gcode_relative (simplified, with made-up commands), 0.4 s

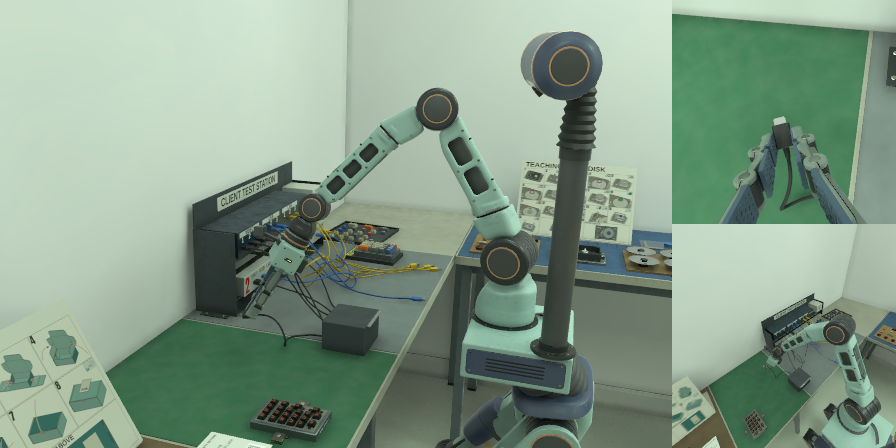R 595 127 911, 45 23 -86, 46 -89 0, 20. Base. Camera -61 1463 1536, 31 -91 -27, -94 -33 2

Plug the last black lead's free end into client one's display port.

G91 G1 X-43.8 Y-97.2 Z14.9 A0.1 B-0.5 C-9.8 S0.0
